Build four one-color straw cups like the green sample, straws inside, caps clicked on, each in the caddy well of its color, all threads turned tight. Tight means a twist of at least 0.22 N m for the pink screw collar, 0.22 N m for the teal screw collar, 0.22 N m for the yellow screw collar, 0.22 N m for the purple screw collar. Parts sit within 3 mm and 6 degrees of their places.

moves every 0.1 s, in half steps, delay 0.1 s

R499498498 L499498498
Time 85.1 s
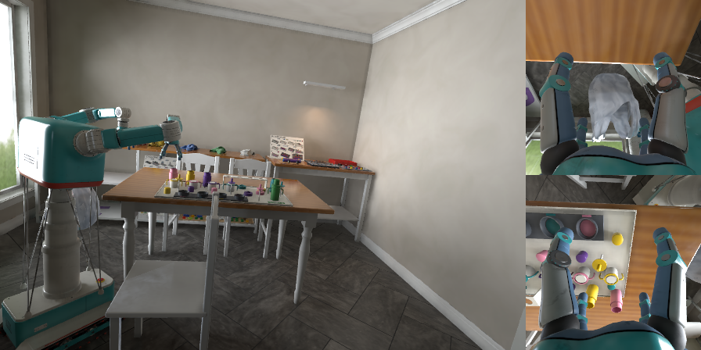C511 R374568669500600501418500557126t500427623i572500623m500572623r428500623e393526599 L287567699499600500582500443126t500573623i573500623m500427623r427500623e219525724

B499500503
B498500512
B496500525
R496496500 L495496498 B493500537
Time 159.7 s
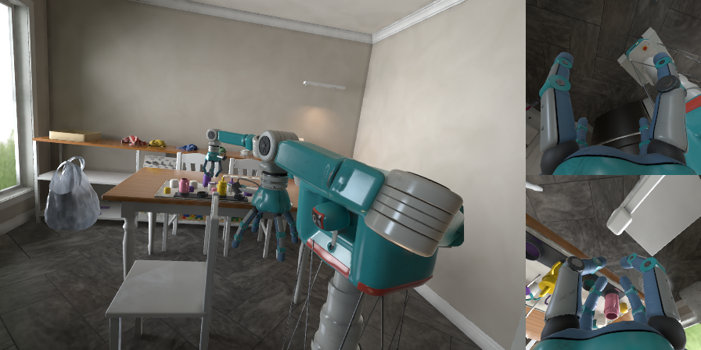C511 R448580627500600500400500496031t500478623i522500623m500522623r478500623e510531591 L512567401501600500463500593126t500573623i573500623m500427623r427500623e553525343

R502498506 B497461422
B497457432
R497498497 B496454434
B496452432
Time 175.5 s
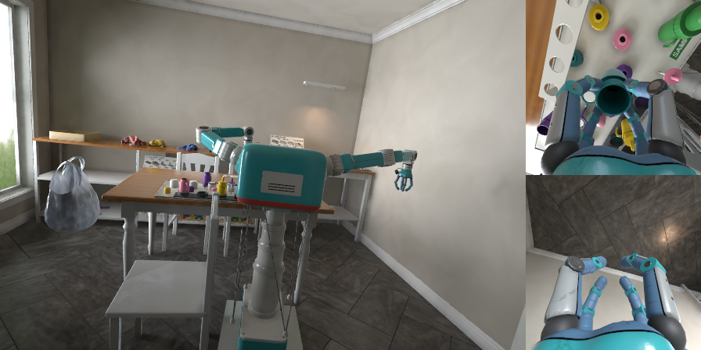C511 R735580680500600499532501595031t500478623i522500623m500522623r478500623e678531636 L488573715515598511597488477042t500528623i528500623m500473623r472500623e417531675

L407496431498524501500
L407496431498526501500
L407496431499526503500
L407496431498524501500
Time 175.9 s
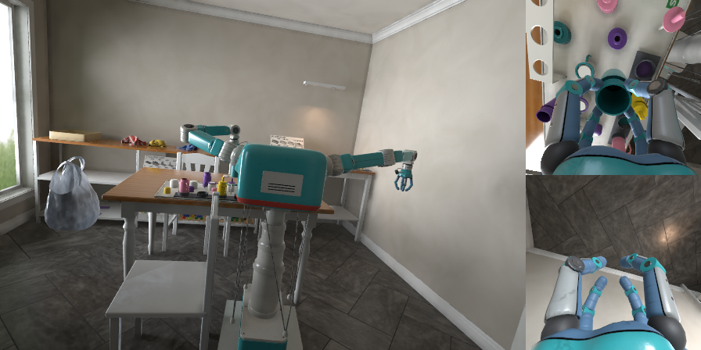C511 R735580680500600499532501595031t500478623i522500623m500522623r478500623e678531636 L464573699516598507589488457042t500528623i528500623m500473623r472500623e396529648

L407496431498524501500
L407496431498526501500
L407502433498526501500
L410514434500524500500
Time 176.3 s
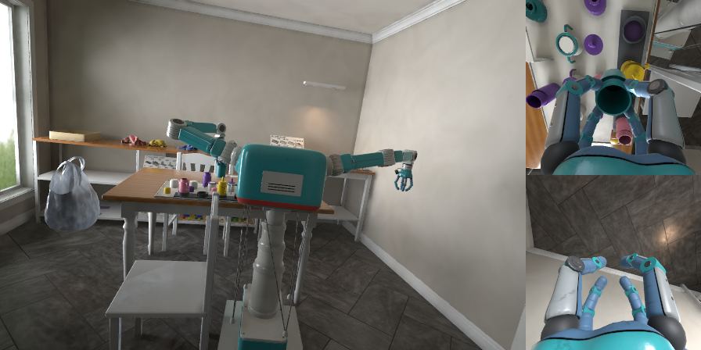C511 R735580680500600499532501595031t500478623i522500623m500522623r478500623e678531636 L443572684517598503580488441042t500528623i528500623m500473623r472500623e391521620

L420540443500522500500e516466404
L434562453500518500500e514482437
L458570469500512500500
L477566485500506500500
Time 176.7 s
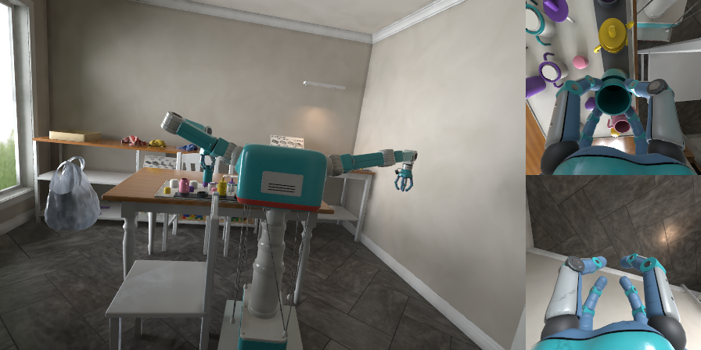C511 R735580680500600499532501595031t500478623i522500623m500522623r478500623e678531636 L429581673519598501571487431042t500528623i528500623m500473623r472500623e394516605

L492550495
L497532497
L499514498
hold
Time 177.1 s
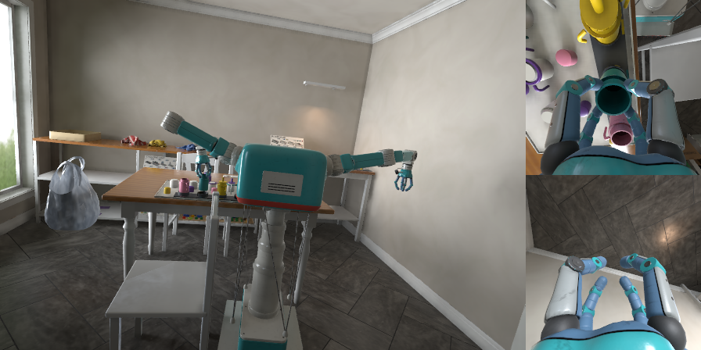C511 R735580680500600499532501595031t500478623i522500623m500522623r478500623e678531636 L425593671519598501569487429042t500528623i528500623m500473623r472500623e394516605

hold
L500498500
L500498500500502500500
hold
hold
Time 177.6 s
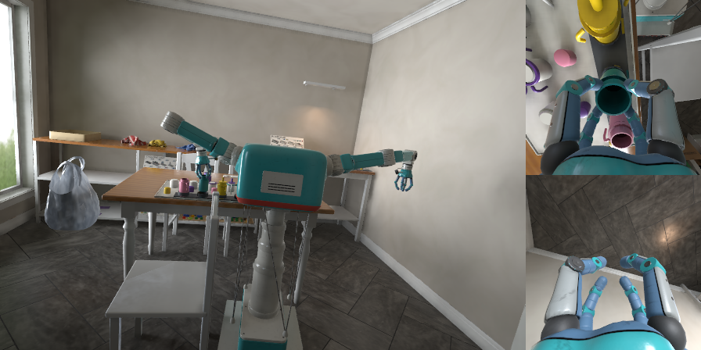C511 R735580680500600499532501595031t500478623i522500623m500522623r478500623e678531636 L426594671519598500569487428042t500528623i528500623m500473623r472500623e393516606

L499502498
L499508498
L500512500
L500514500
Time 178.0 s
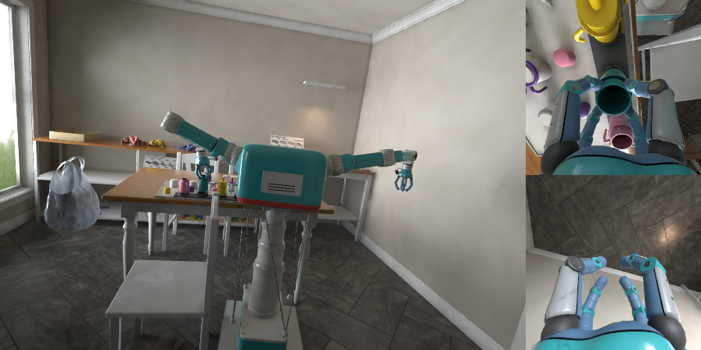C511 R735580680500600500532501595031t500478623i522500623m500522623r478500623e678531636 L425595671519598500568487428042t500528623i528500623m500473623r472500623e393516606

L500520500
L500524500
L499522498
L499514498
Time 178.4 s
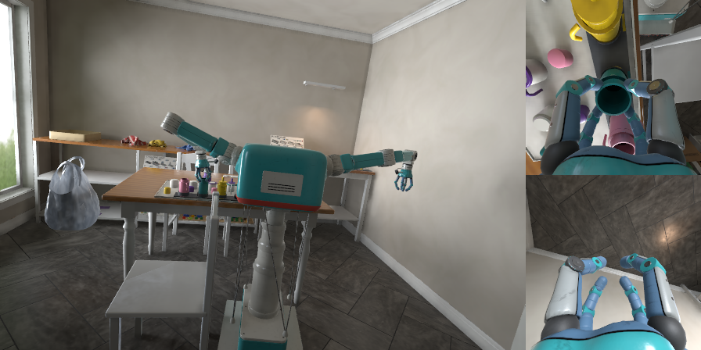C511 R735580680500600499532501595031t500478623i522500623m500522623r478500623e678531636 L425600671519598500568487428042t500528623i528500623m500473623r472500623e392518609

L501506497
hold
hold
hold
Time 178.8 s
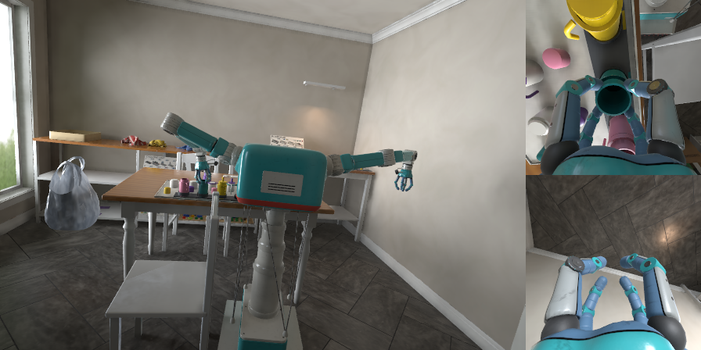C511 R735580680500600499532501595031t500478623i522500623m500522623r478500623e678531636 L426602671519598500568487428045t500530623i529500623m500471623r471500623e392518609

Lt500492497i487501496m500512496r513501496
Lt500501500i499500500m500501500r501500500
Lt500502500i501500500m500499500r499500500
Lt500503500i502500500m500498500r497500500
Lt500503500i503500500m500497500r497500500
Lt500508500i509500500m500491500r491500500
L500498500i510500500m500490500r491500500
Li507500500m500492500
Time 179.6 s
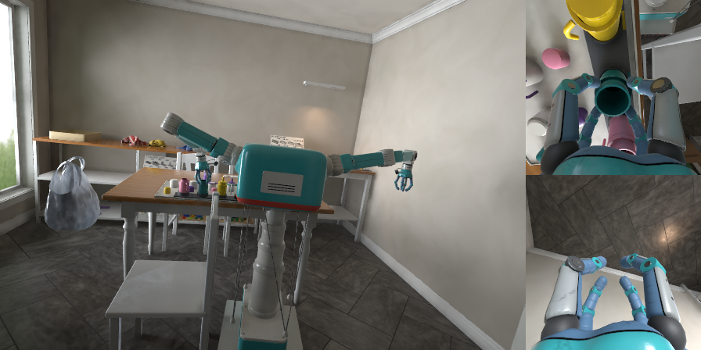C511 R735580680500600499532501595031t500478623i522500623m500522623r478500623e678531636 L426602671519598500568487428055t500535623i534500623m500466623r466500623e392518609

Lt500503501m500496500
hold
Lt500501500i501500500
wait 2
L500480500
L500460504
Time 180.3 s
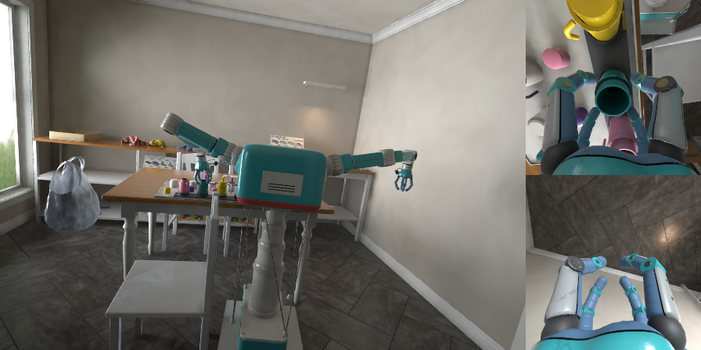C511 R735580680500600500532501595031t500478623i522500623m500522623r478500623e678531636 L426602671519598500568487428065t500539623i539500623m500461623r460500623e392518609

L497446531499498503500
L494446560500498504500
L491466592500498506500
L489488609499496509500
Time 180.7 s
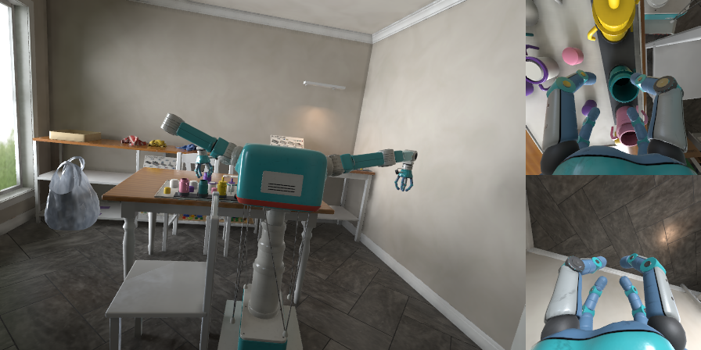C511 R735580680500600500532501595031t500478623i522500623m500522623r478500623e678531636 L425592678517599500569488429065t500540623i540500623m500461623r460500623e392519612

L488496618500496511500
L488498618500498511500
L487498617499498509500e521542610
L487498617501496508500e532532604
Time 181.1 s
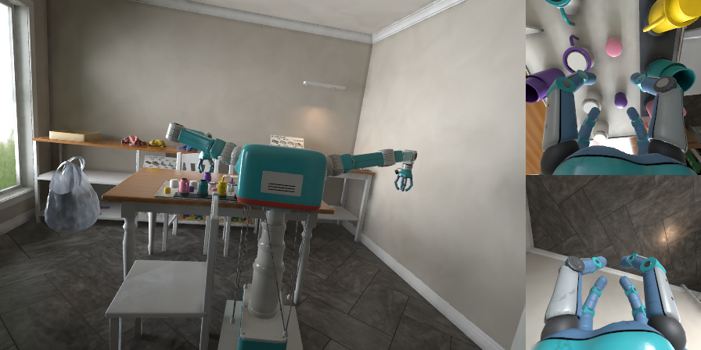C511 R735580680500600500532501595031t500478623i522500623m500522623r478500623e678531636 L422591703510599500571493430065t500540623i540500623m500461623r460500623e391531636

L487498617502496510500e543530604
L489500609502496510500e550524596
L490500596501498508500
L489502577501498508500
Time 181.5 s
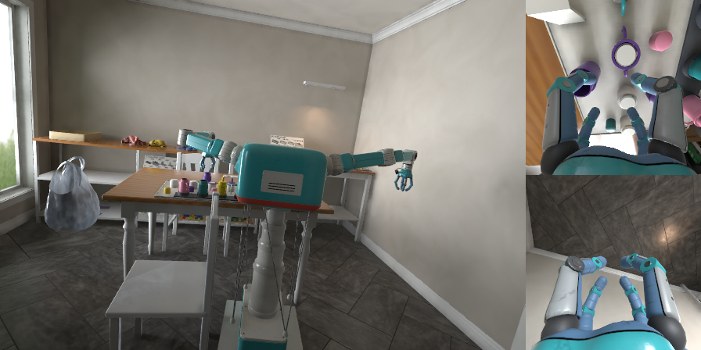C511 R735580680500600500532501595031t500478623i522500623m500522623r478500623e679531635 L420591729504600500574497433065t500540623i540500623m500461623r460500623e400537658

L492508550
L495514526
L497510510
L499502503501500502500
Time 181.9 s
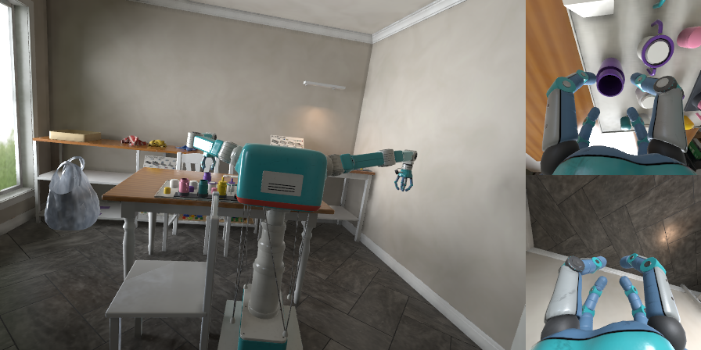C511 R735580680500600500532501595031t500478623i522500623m500522623r478500623e679531636 L419593741501600499574499433065t500540623i540500623m500461623r460500623e409540669

hold
hold
hold
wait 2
L500510500
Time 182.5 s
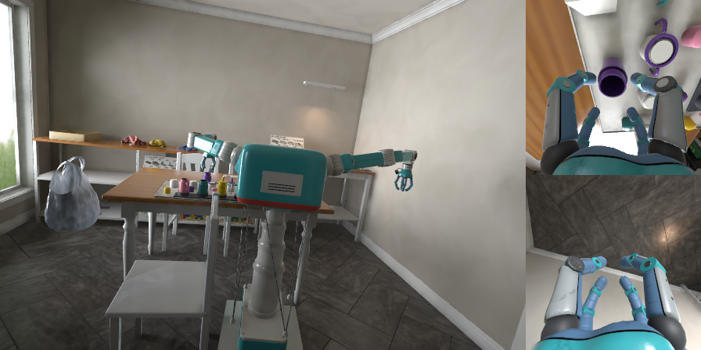C511 R735580680500600499532501595031t500478623i522500623m500522623r478500623e678531636 L418594742500600500574500433065t500540623i540500623m500461623r460500623e409541670

L500526500
L498534501
L498534501
L499528498
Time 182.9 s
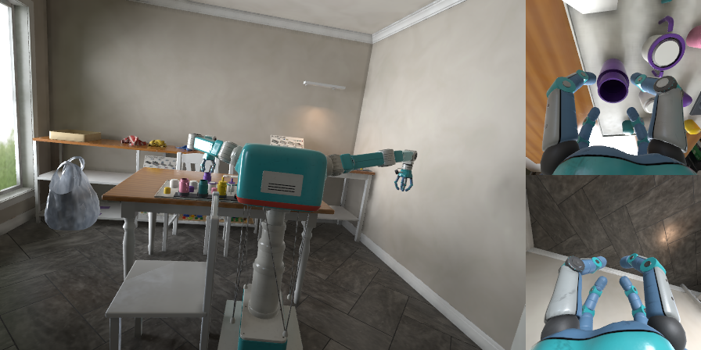C511 R735580680500600499532501595031t500478623i522500623m500522623r478500623e678531636 L418599742500600500574500433065t500540623i540500623m500461623r460500623e409543670

L501520497
L501510497
hold
hold
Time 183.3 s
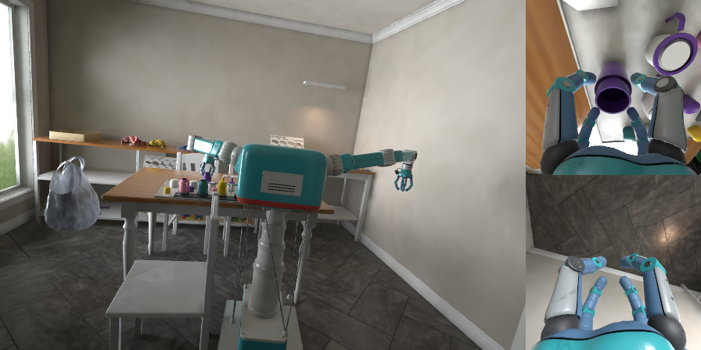C511 R735580680500600499532501595031t500478623i522500623m500522623r478500623e678531636 L418604742500600500574500433065t500540623i540500623m500461623r460500623e409545670

Lt500496500i496500500m500504500r504500500
Lt500495500i495500500m500505500r505500500
Li495500500m500505500r505500500
Lt500495500i495500500m500505500r505500500
Lt500496500i495500500m500505500r505500500
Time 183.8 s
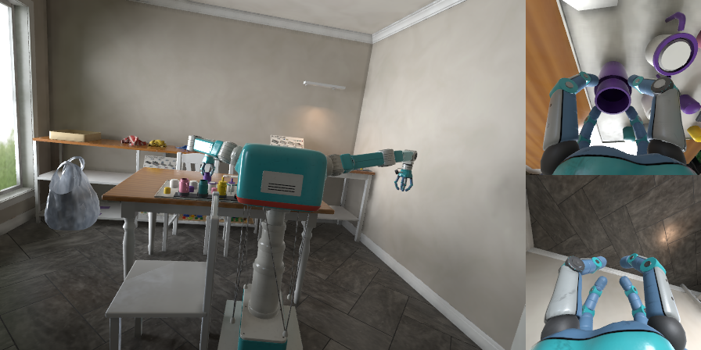C511 R735580680500600499532501595031t500478623i522500623m500522623r478500623e678531636 L418604742500600500574500433057t500535623i535500623m500465623r465500623e409545670

Lt500496500i495500500m500505500r506500500
Lt500496500i495500500m500505500r505500500
Lt500496500i495500500m500505500r505500500
Lt500496500i494500500m500505500r506500500
Lt500500501i499500499m500501499r501500499
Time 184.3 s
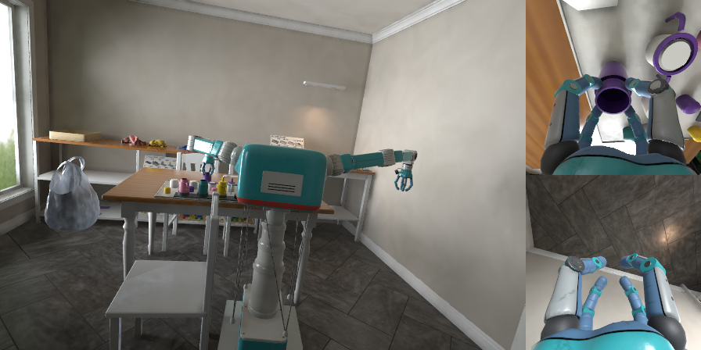C511 R735580680500600499532501595031t500478623i522500623m500522623r478500623e678531636 L418604742500600500574500433045t500529623i529500624m500471624r471500624e409545670

Lt500494498i490500496m500511496r510500496
Lt500487495i480500492m500520492r520500492
Lt500482492i474500488m500525488r526500488
Li475500489m500524489r525500489
Lt500484493
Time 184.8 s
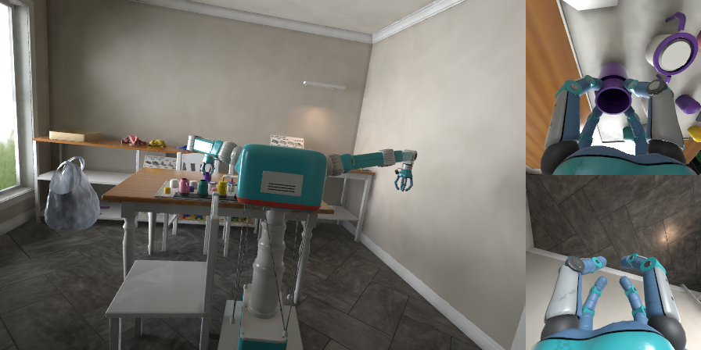C511 R735580680500600499532501595031t500478623i522500623m500522623r478500623e678531636 L418604742500600500574500433042t500528622i528500623m500473622r473500623e409545670

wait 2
L500480500
L500458500
L503432497
L507412491
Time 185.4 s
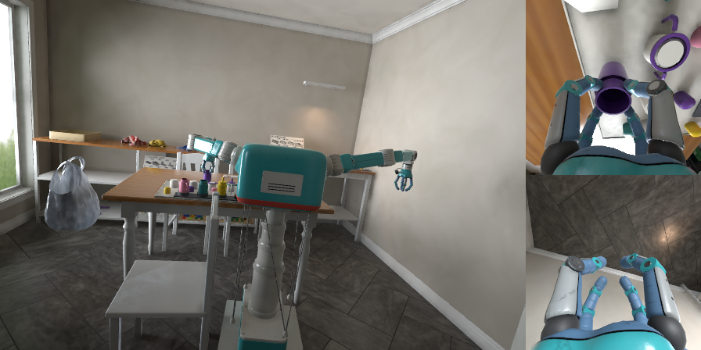C511 R735580680500600499532501595031t500478623i522500623m500522623r478500623e678531636 L418598742500600500574500433042t500528622i528500623m500473622r473500623e409543670

L520402479
L536404465
L552424447
L568448433
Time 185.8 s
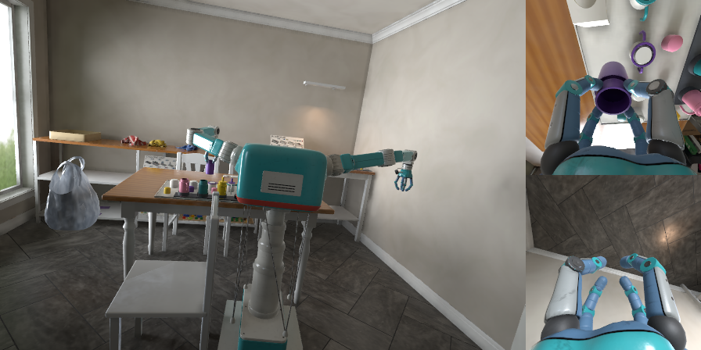C511 R735580680500600499532501595031t500478623i522500623m500522623r478500623e678531636 L424578737500600500574500433042t500528622i528500623m500473622r473500623e407535667

L575472423
L581486421499502498500
L581494421
L581496421
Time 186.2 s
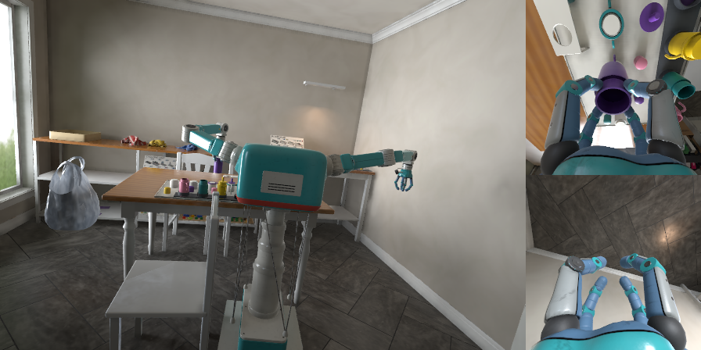C511 R735580680500600499532501595031t500478623i522500623m500522623r478500623e678531636 L441573720500600500574500432042t500528622i528500623m500473622r473500623e402531660

L582496419
L583496421e501486497
L581496421
L581496421499502498500
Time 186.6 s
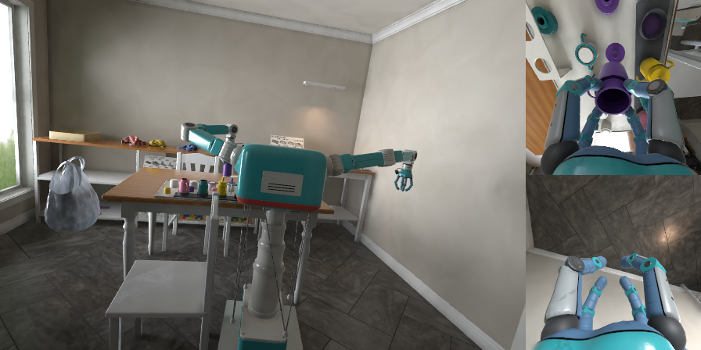C511 R735580680500600499532501595031t500478623i522500623m500522623r478500623e678531636 L459573702500600500574500432042t500528622i528500623m500473622r473500623e402528658

L581504421
L578518425
L567542435
L552562447
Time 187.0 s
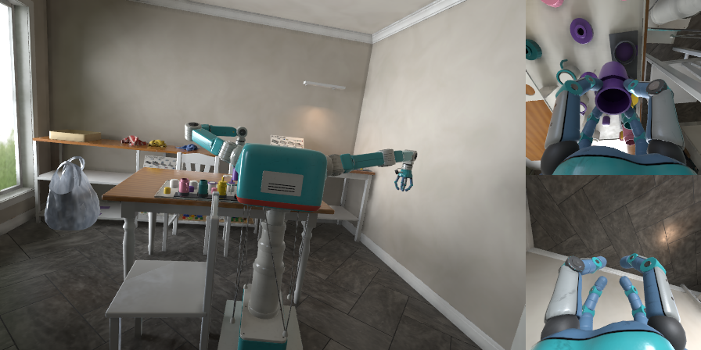C511 R735580680500600499532501595031t500478623i522500623m500522623r478500623e678531636 L477578684500600500573500432042t500528622i528500623m500473622r473500623e407529665

L534570465e518532529
L517564483e509532518
L508548493e502528510
L503530497e500516504
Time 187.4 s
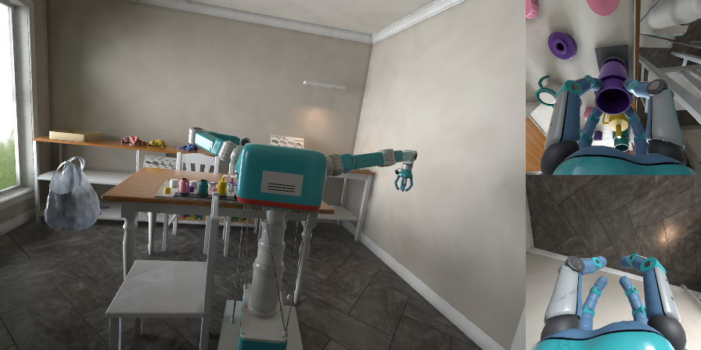C511 R735580680500600499532501595031t500478623i522500623m500522623r478500623e678531636 L482591679500600500573500432042t500528622i528500623m500473622r473500623e410534670

L499512498e503508501
L499502498
hold
hold
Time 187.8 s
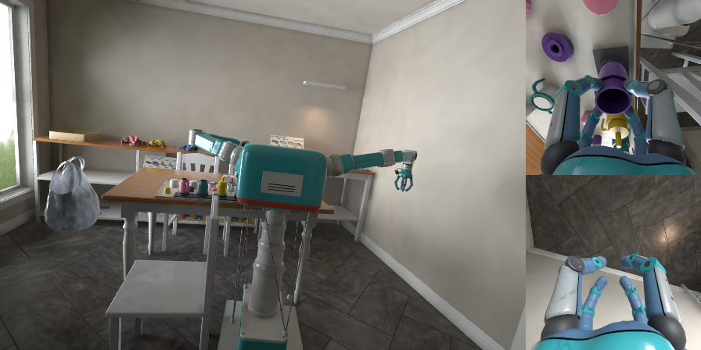C511 R735580680500600499532501595031t500478623i522500623m500522623r478500623e678531636 L482594679500600500573500432042t500528622i528500623m500473622r473500623e410536670

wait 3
L496502500
L494506500
L494510500
L496514501
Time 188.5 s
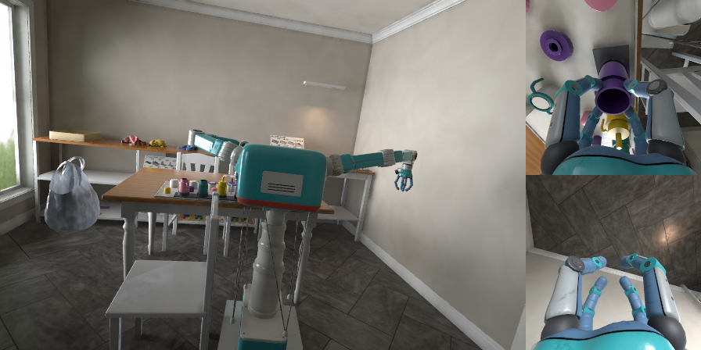C511 R735580680500600499532501595031t500478623i522500623m500522623r478500623e678531636 L481596679500600500573500432042t500528622i528500623m500473622r473500623e409537670

L500520500
L501524497
L499522498
L499516498
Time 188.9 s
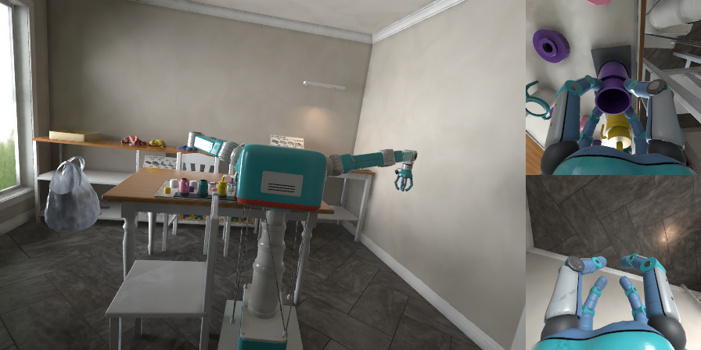C511 R735580680500600499532501595031t500478623i522500623m500522623r478500623e678531636 L481601679500600500573500432041t500528622i528500623m500473622r473500623e409541670

hold
hold
L500498500
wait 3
Lt500491497i487500496m500512496r513500496
Lt500499500i499500500m500501500r501500500
Lt500502500i501500500m500499500r499500500
Lt500503500i503500500m500498500r497500500
Lt500504500i503500500m500497500r497500500
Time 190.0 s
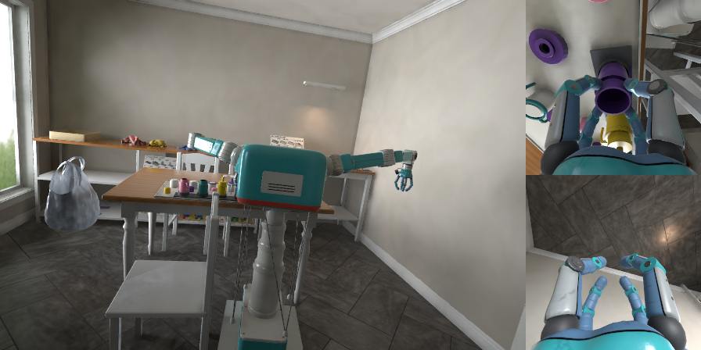C511 R735580680500600499532501595031t500478623i522500623m500522623r478500623e678531636 L481602679500600500573500432045t500530623i530500623m500471623r471500623e409541670

Lt500508500i508500500m500492500r491500500
L499498498t500508500i509500500m500491500r491500500
hold
Lt500503500r496500500
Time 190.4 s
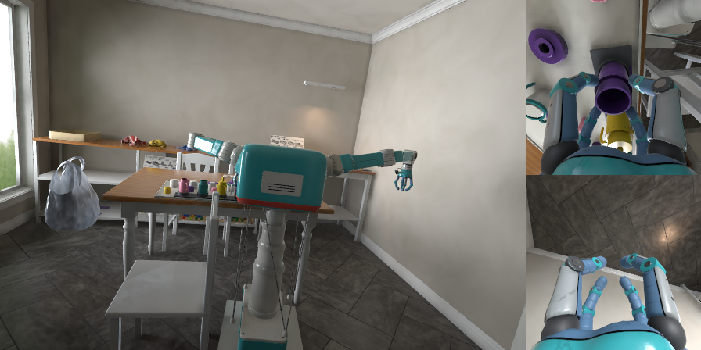C511 R735580680500600499532501595031t500478623i522500623m500522623r478500623e678531636 L481602679500600500573500432060t500537623i537500623m500464623r463500623e409541670

Lm500498500
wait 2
L500480500t500505500i505500500m500495500r495500500
L498462505
L489450526500498500500
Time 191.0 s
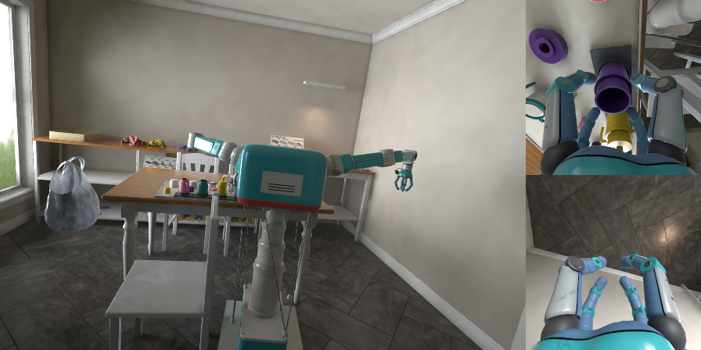C511 R735580680500600499532501595031t500478623i522500623m500522623r478500623e678531636 L481599680500600500573500432068t500541623i541500623m500459623r459500623e409539670

L477448552500494500500
L466468578500492500500
L458494596500490500500e496500495
L455506604500488500500e501504502
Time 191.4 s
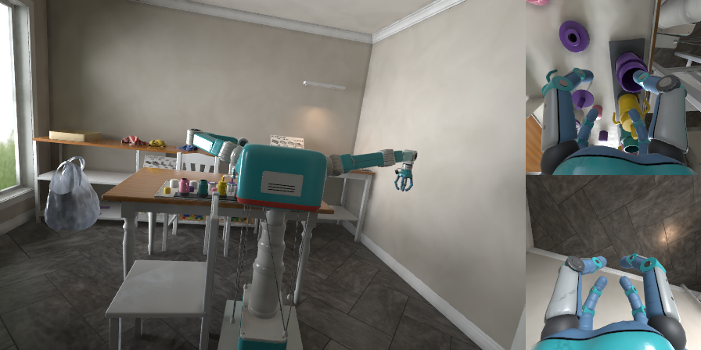C511 R735580680500600500532501595031t500478623i522500623m500522623r478500623e678531636 L477592690500600500576500435074t500544623i544500623m500457623r456500623e408536668

L455506604503490501500
L456508601503490501500
L459514593500490500500
L470532567500492500500
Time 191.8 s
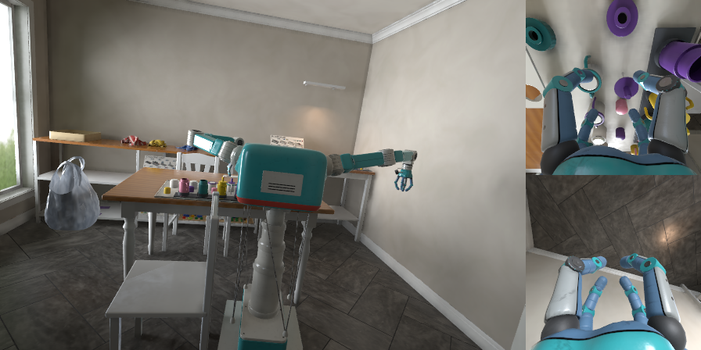C511 R735580680500600499532501595031t500478623i522500623m500522623r478500623e679531636 L467594714500600500581500441074t500544623i544500623m500456623r456500623e409538669

L482546541
L492544518503498501500
L497530503
L499514498
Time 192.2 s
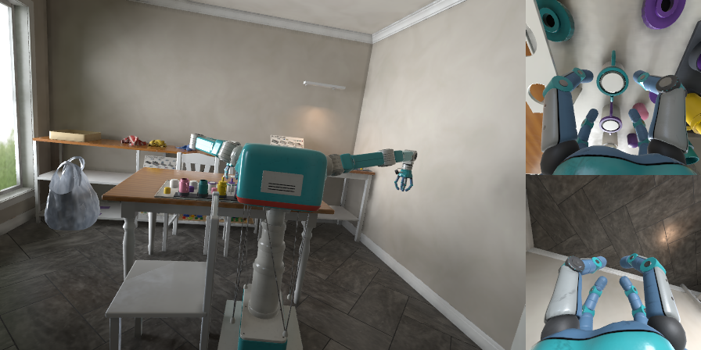C511 R735580680500600499532501595031t500478623i522500623m500522623r478500623e679531635 L462603724500600500583500444074t500544623i544500623m500456623r456500623e412543672

hold
hold
hold
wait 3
L500508500
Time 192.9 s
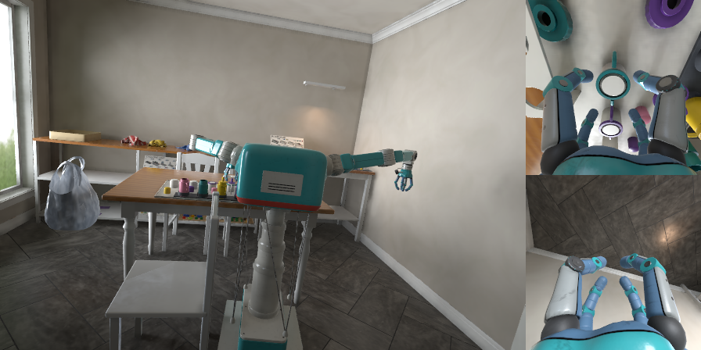C511 R735580680500600499532501595031t500478623i522500623m500522623r478500623e678531636 L462605724500600500583500444074t500544623i544500623m500456623r456500623e411544672

L500518500
L499526498
L499528498
L499524498
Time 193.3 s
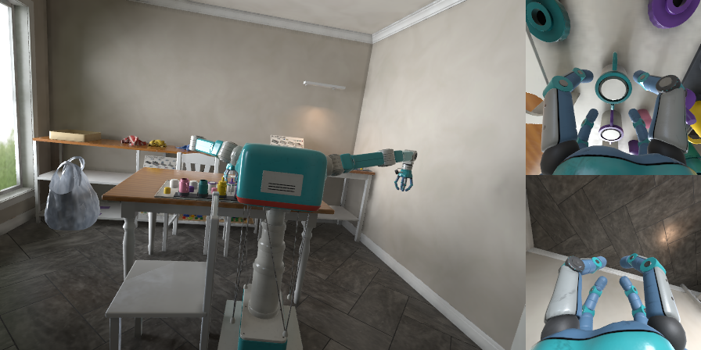C511 R735580680500600499532501595031t500478623i522500623m500522623r478500623e678531636 L462608724500600500583500444074t500544623i544500623m500456623r456500623e412546673

L500516500
L502508499
hold
hold
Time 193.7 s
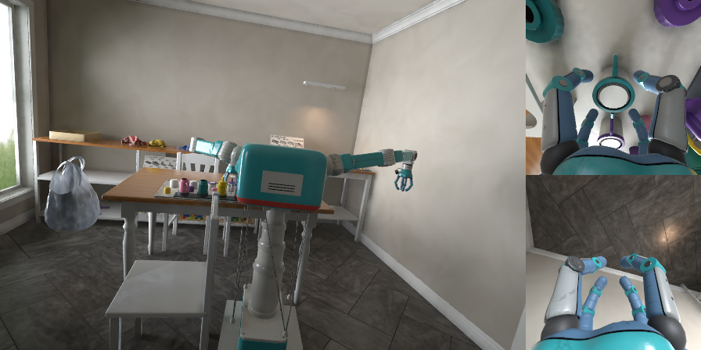C511 R735580680500600499532501595031t500478623i522500623m500522623r478500623e678531636 L462613724500600500583500444074t500544623i544500623m500456623r456500623e412548673

L499496498t500496500i496500500m500504500r504500500
Lt500495500i495500500m500505500r505500500
Li495500500r505500500
Lt500495500i495500500m500505500r505500500
Lt500495500i495500500m500505500r505500500
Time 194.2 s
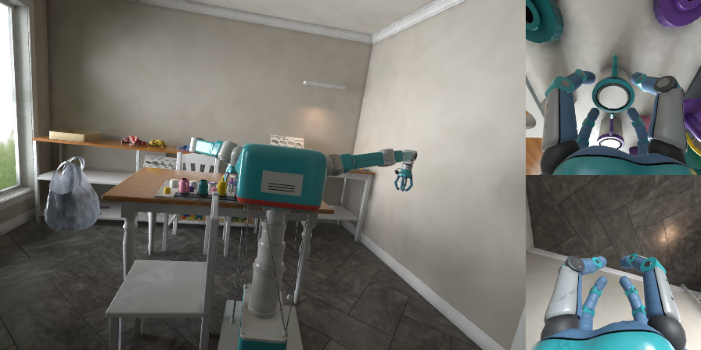C511 R735580680500600499532501595031t500478623i522500623m500522623r478500623e679531636 L462613724500600500583500444065t500539623i540500623m500460623r460500623e412548673

Li495500500m500505500r505500500
Lt500495500i495500500m500505500r505500500
Lt500495500i495500500m500505500r505500500
Lt500499500i498500500m500501500r502500500
Lt500491497i486500496m500514496r514500496
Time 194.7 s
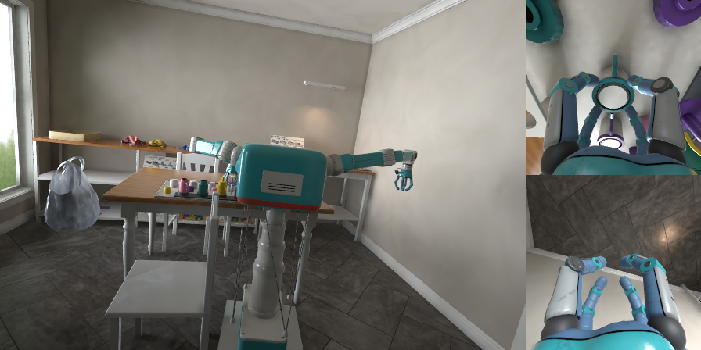C511 R735580680500600499532501595031t500478623i522500623m500522623r478500623e679531636 L462613724500600500583500444057t500535623i535500623m500464623r465500624e412548673

Lt500482494i474500490m500526490r526500490
Lt500477491i467500485m500534485r534500485
Lm500532486
hold
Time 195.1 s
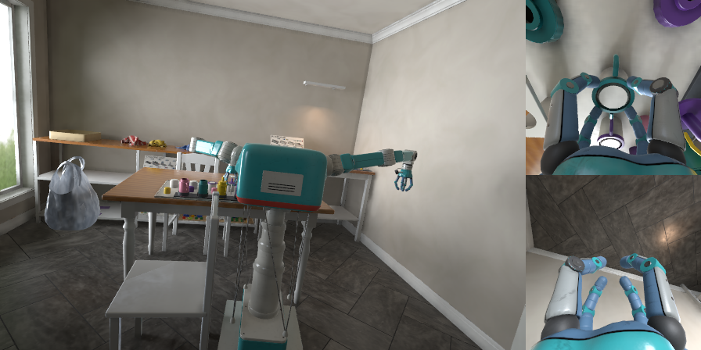C511 R735580680500600499532501595031t500478623i522500623m500522623r478500623e679531636 L462613724500600500583500444053t500533623i533500623m500467622r467500623e412548673

hold
L499478498
L499456498
L499426496500502500500
L494406490498506501500
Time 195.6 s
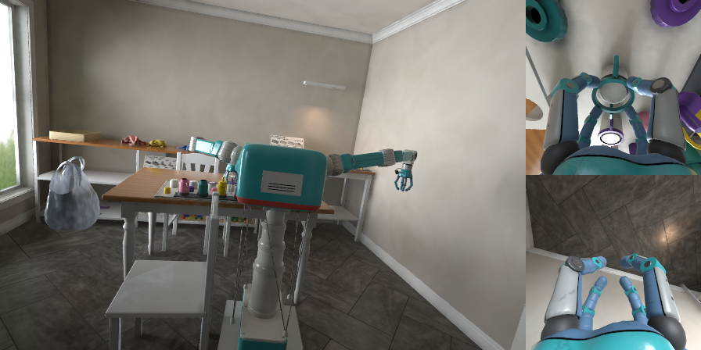C511 R735580680500600499532501595031t500478623i522500623m500522623r478500623e679531636 L462607724500600500583500444053t500533623i533500622m500467622r467500623e411544672

L482398471499516503500
L470404450497530503500
L453428428495542504500e458452441
L442456411493552505500
